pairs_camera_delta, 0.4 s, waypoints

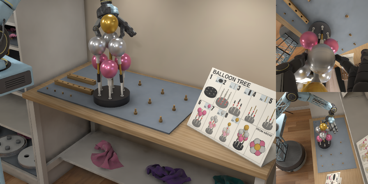R -143 -284 1940, 12 99 5, 97 -13 22, 84, tips 0 -57 175, 30 121 160, 0 50 178, -30 121 160. Camera 910, 0 -90 -43

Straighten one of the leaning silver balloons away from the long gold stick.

position x=+5 y=-1 z=+7 rotation rx=-1.8 ry=-0.5 rz=+1.1 grip=-1 thumb thumb_x=+0 thumb_y=+0 thumb_z=+1 index index_x=+0 index_y=+1 index_z=-1 middle middle_x=+0 middle_y=-1 middle_z=+0 ring ring_x=+0 ring_y=+0 ring_z=+0
